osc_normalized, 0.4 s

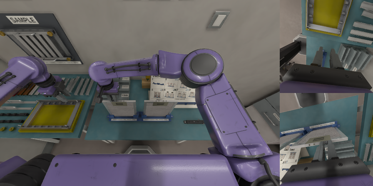R 405 154 990, 0 0 -100, 0 100 0, 15. L 402 415 1011, 0 0 -100, 100 0 0, 26. Base. Head 0 55. Camera 122 0 1451, 57 0 -82, 0 -100 0

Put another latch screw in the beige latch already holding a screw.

[-0.034, -0.421, 0.129, 0.000, 0.000, 0.000, 0.69, 0.000, 0.000, 0.000, 0.000, 0.000, 0.000, 0.45, 0.000, 0.000, 0.000, 0.000, 0.000]
